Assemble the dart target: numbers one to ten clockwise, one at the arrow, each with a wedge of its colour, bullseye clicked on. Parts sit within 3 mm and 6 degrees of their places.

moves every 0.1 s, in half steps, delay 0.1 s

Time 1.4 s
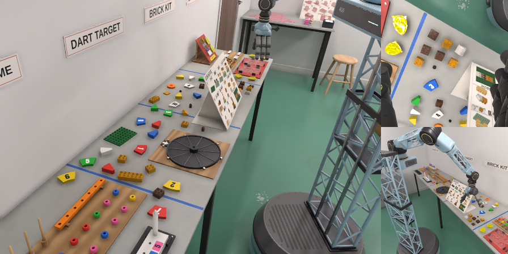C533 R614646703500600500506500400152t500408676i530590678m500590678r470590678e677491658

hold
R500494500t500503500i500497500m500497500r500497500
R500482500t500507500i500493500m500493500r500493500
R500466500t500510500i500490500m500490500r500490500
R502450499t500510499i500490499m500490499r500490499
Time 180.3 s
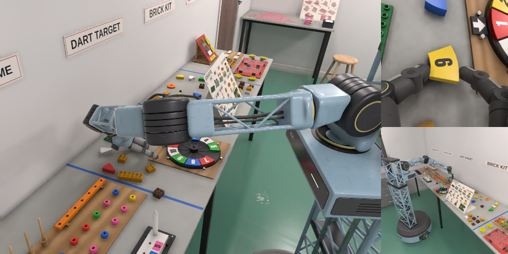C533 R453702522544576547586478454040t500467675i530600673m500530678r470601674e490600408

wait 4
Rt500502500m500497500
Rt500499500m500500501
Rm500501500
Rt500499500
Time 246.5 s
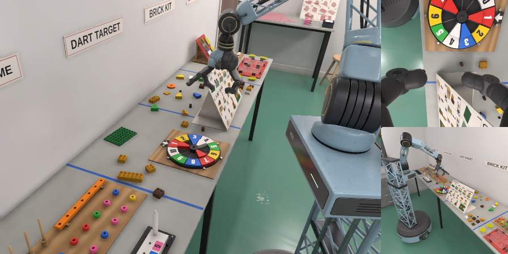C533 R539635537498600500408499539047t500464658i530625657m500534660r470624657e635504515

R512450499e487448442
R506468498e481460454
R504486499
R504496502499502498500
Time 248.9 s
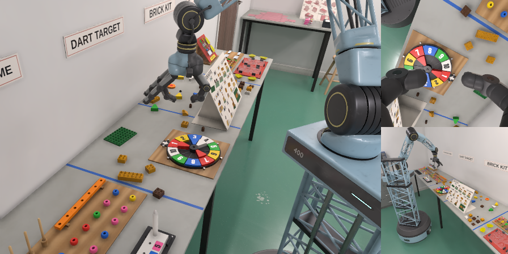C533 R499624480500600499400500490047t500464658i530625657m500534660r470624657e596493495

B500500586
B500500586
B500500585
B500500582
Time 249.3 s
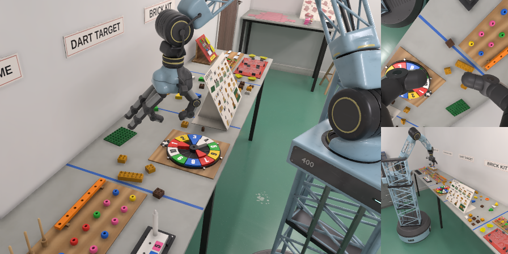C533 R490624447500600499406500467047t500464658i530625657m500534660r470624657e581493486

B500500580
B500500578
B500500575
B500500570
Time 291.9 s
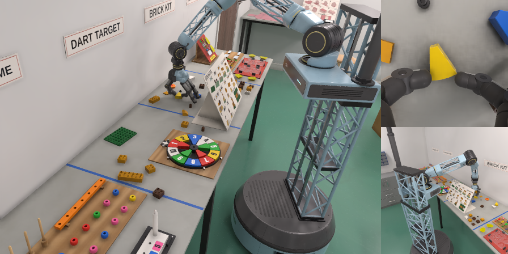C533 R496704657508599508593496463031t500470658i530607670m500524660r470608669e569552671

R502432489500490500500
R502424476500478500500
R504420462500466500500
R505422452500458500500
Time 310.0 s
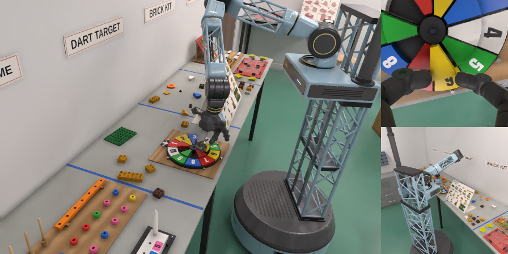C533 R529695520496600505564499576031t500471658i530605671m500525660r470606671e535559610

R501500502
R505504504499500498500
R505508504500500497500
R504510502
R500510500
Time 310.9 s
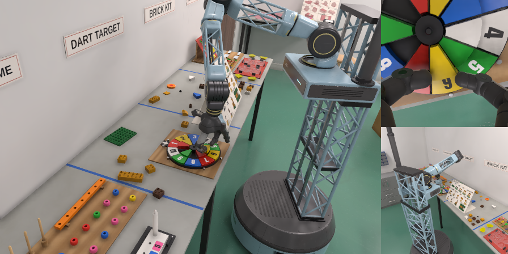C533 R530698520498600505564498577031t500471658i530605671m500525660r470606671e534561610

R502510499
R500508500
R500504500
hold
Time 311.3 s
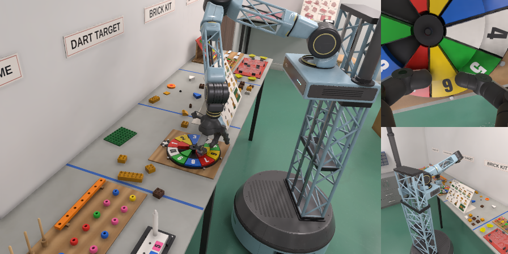C533 R530701520498600505564498577031t500471658i530605671m500525660r470606671e533563610

R500500500
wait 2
Rt500501500m500497499
Rt500500501m500499500
R500498500t500499500m500501500
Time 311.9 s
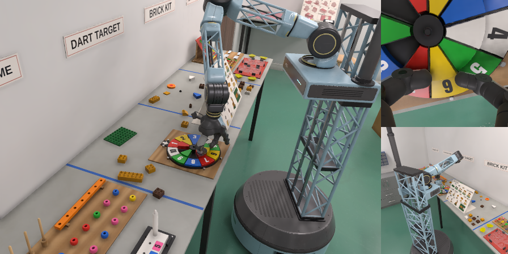C533 R530701520498600505564498577031t500470658i530605671m500524660r470606671e533563610

hold
Rt500498499m500502500
Rt500498500i500509494m500504500r500509494
Rt500499500i500513491r500513490
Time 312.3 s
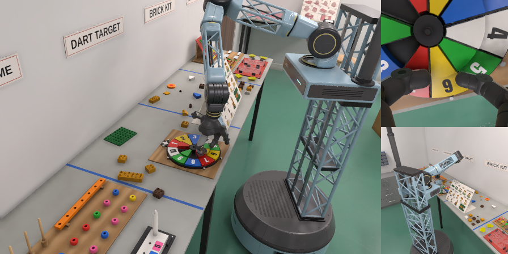C533 R530701520498600505564498577033t500469658i530606670m500526660r470606671e533563610

Ri500515490r500514490
Ri500511492r500510492
Ri500506495r500506495
R500494500t500498500i500502498m500503500r500503497
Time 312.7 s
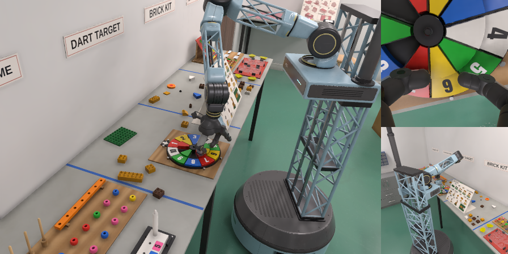C533 R530701520498600505564498577037t500468658i530622659m500529660r470622660e533563610

R500484500t500495500i500504496m500505500r500505496
R498468504500502500500i500503497
R494450509500506500500i500503497
R478446528501520502500r500501499e518464534
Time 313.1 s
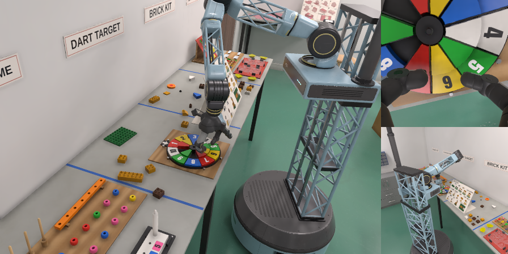C533 R530696521498600505565498576045t500465658i530620661m500533660r470624657e534560610

R455458553501542502500i500503497
R436478579503560500500
R427492590506568501500i500503497
R431498595506570501500i500506494
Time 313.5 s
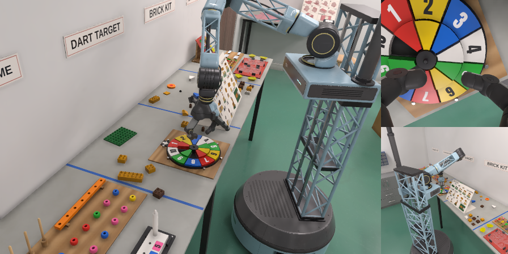C533 R520689533498600507585498552047t500464658i530618663m500534660r470625657e538554619

R432502600506572501500e520496555
R432500607506572501500
R433500611504570499500
R434500610504570499500
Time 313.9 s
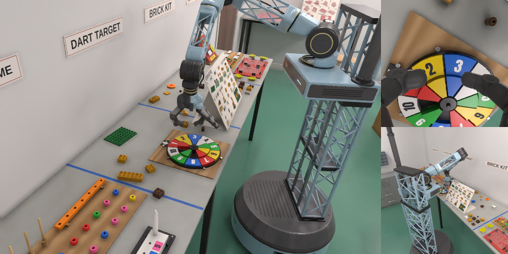C533 R507689553503599510600497504047t500464658i530619662m500534660r470625657e542552630

R434500610504570499500
R437500610506570498500e519508546
R443500611506570498500
R452500614505570496500
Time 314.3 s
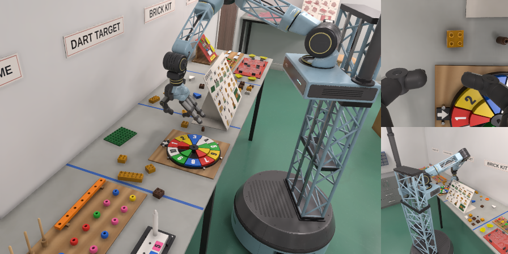C533 R494689576509599510589496455047t500464658i530619662m500534660r470625657e547553640

R462500614505568496500
R476500617504568495500
R490500619504570495500
R508500623504570495500e539502560
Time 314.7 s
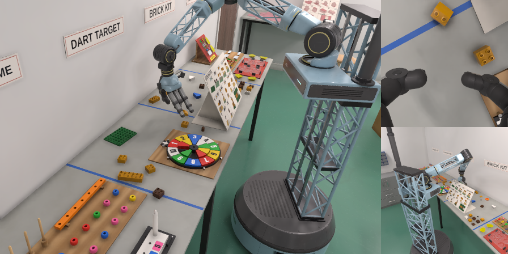C533 R488689599516598506558496418047t500464658i530619662m500534660r470625657e551554649

R527500622502568493500e547496565
R541500621502564493500e556490566
R552500618501562492500
R558500613500558493500
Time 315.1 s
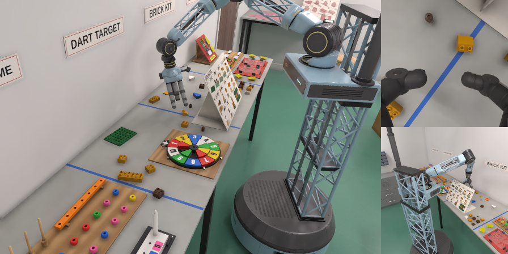C533 R494689624522598499513496401047t500464658i530619662m500534660r470625657e561553662

R566500610498554494500
R574502604499550496500
R582502599499546496500
R583506593499542496500
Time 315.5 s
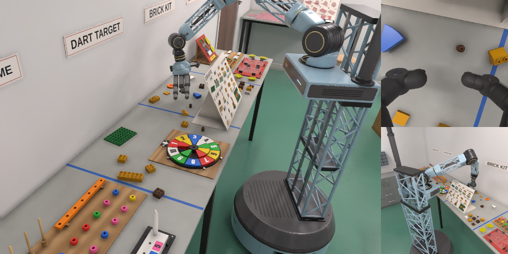C533 R508689645523597489475495403047t500464658i530619662m500534660r470625657e575549675

R582516589499538496500
R566530570498530497500e557510545
R541546546499520498500e532528534
R521550522499510498500
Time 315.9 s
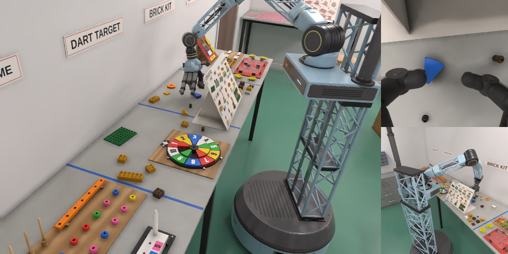C533 R523693661522596482452495412047t500464658i530619662m500534660r470625657e590547685

R508544507
R501526502
hold
R499502498
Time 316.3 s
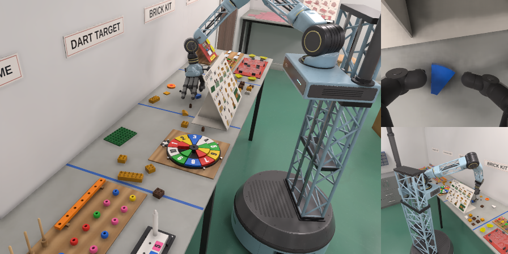C533 R525701663522596482450495414047t500464658i530619662m500534660r470625657e591553688

hold
hold
R502504499503500500500
R503510498
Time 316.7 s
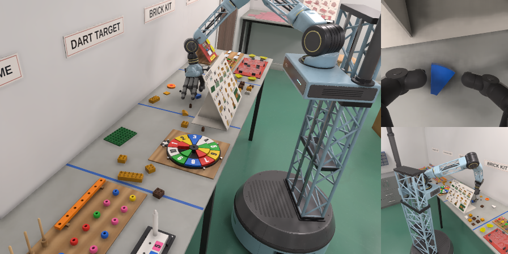C533 R525701663522596482450495414047t500464658i530619662m500534660r470625657e590553687

R502516496
R502518499
R501514502
R501508502
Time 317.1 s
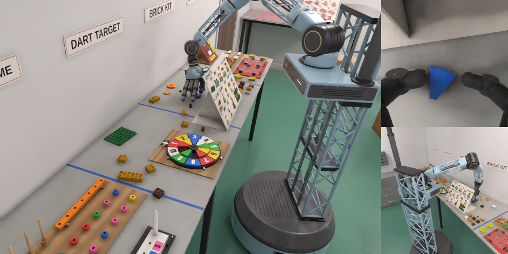C533 R525704662522596483450496414047t500464658i530619662m500534660r470625657e589554687

R501504502
hold
Rt500501500m500498499
Rt500504500m500494499
Rt500508500m500491500
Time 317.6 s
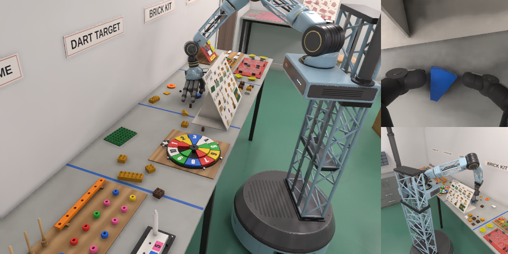C533 R525705663522596483450496414046t500464658i530619662m500533660r470625657e589555687

Rt500510500m500490500
Rt500506500m500495500
Rt500501500m500499500
Rt500499499i500505496m500497498r500498502
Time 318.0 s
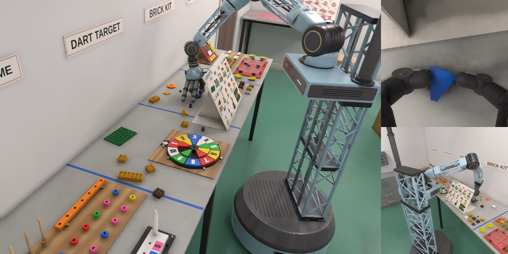C533 R525705663522596483450496414031t500471658i530619662m500526660r470625657e589555687

Rt500500499i500501499m500496498r500494505
Rt500501499i500498501m500495498r500493506
Ri500496503m500496499r500493506
Rt500502499i500498502r500492506
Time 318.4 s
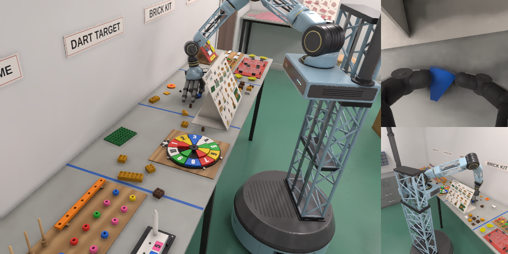C533 R525705663522596483450496414031t500470658i530617663m500525660r470620661e589555687

hold
Ri500501499r500497502
Rr500496503
R502494499
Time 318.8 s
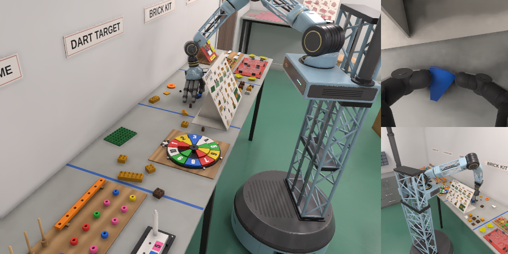C533 R525705663522596483450496414031t500470657i530614666m500525660r470613667e589555687

R500482500i500497502
R498462497500498500500r500499500
R494442495500494500500m500497499r500502498
R477436479500478500500r500502498
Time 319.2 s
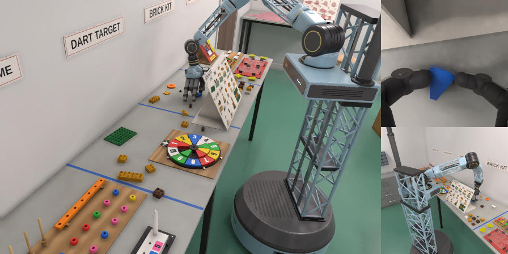C533 R525702663522596483450496413031t500470657i530612667m500524660r470609669e590552687

R454442457500454500500r500500499
R434460437502434499500
R422478428502424499500e422516451
R422490428502422499500e418530449
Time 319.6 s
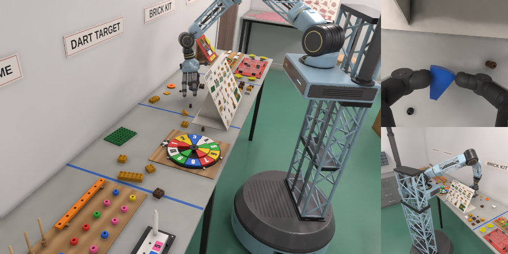C533 R517690655525596490476496403031t500470657i530611668m500524660r470609668e584547681

R424498427502422499500
R425500428500422500500m500496499r500500501
R428500426500420500500t500503500i500499500r500498502
R434500427501420502500i500499501m500495499r500497502
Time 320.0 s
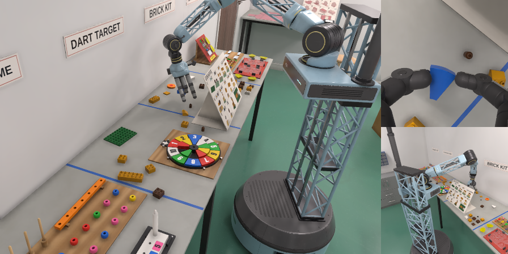C533 R502689641528596505531496405031t500470657i530611668m500524660r470610668e569553670

R440500425501422502500i500498501r500496502
R450500422501422502500t500503499i500497502m500495498
R460500425501422502500i500499500r500499501
R468500426501422502500i500498501e469502458
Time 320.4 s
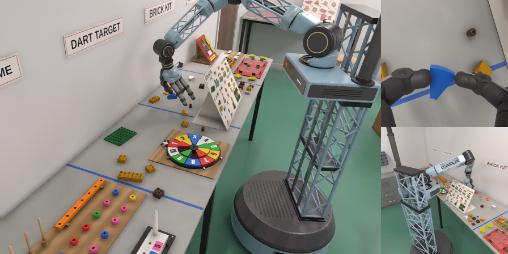C533 R489689627521596519577496436031t500470658i530608669m500524661r470606670e557556658

R477500428501422502500
R483500426501422502500i500497501
R486498426500422503500
R489498424500422503500
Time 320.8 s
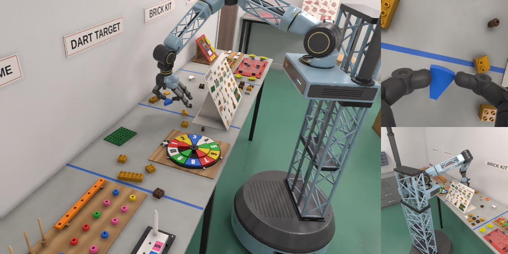C533 R483689612508596528599496486031t500470658i530606670m500524661r470606671e552555650

R491500427500422503500
R490500425500422503500e493496483
R491500427500422503500e495498489
R494500428498422501500e496498491
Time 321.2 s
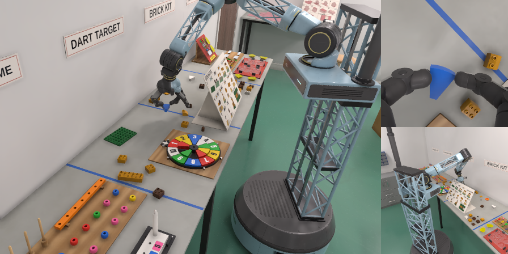C533 R480689597491596528591497541031t500470658i530605671m500524661r470606671e549553645

R497498425498422501500e497496492
R503500423498422501500
R509500424500422503500
R514500425500422503500
